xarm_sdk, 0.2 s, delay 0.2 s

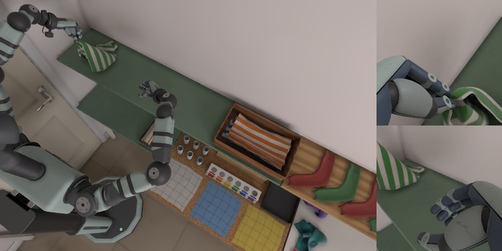R 562 -103 579, -33 72 -62, 91 42 1, 28, tips 13 19 104, 18 60 105, 4 60 105, -11 61 102. L 611 270 660, 8 -18 -98, -95 28 -13, 0, tips 12 -32 105, 19 -41 105, 5 -42 106, -11 -38 102. Base. Camera 160 -536 1431, 39 17 -91, 51 -86 6
right.set_servo_cartesian([561.6, -102.8, 578.9, 179.2, -51.9, 115.5])
right.set_gripper_position(300)
right.move_thumb(12.6, 18.8, 104.4)
right.move_index(17.9, 59.9, 105.4)
right.move_middle(3.8, 59.9, 105.1)
right.move_ring(-10.9, 60.6, 102.3)
left.set_servo_cartesian([610.5, 269.6, 660.2, -172.7, -8.6, -107.5])
left.set_gripper_position(0)
left.move_thumb(11.8, -32.4, 104.9)
left.move_index(18.5, -40.9, 105.1)
left.move_middle(5.0, -42.1, 106.5)
left.move_ring(-10.7, -38.1, 102.0)
base.move(0.0, 0.0, 0.0)

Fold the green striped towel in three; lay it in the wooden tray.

right.set_servo_cartesian([561.8, -102.8, 578.8, 179.2, -51.9, 115.5])
right.set_gripper_position(296)
right.move_thumb(12.7, 18.8, 104.4)
right.move_index(17.9, 60.0, 105.4)
right.move_middle(3.8, 60.0, 105.1)
right.move_ring(-10.8, 60.7, 102.3)
left.set_servo_cartesian([605.0, 242.1, 683.4, -172.3, -15.1, -105.4])
left.move_thumb(16.7, -64.7, 88.0)
left.move_index(14.9, -22.3, 95.5)
left.move_middle(4.1, -30.6, 100.2)
left.move_ring(-10.6, -38.3, 102.0)
base.move(0.1, 0.2, 0.0)
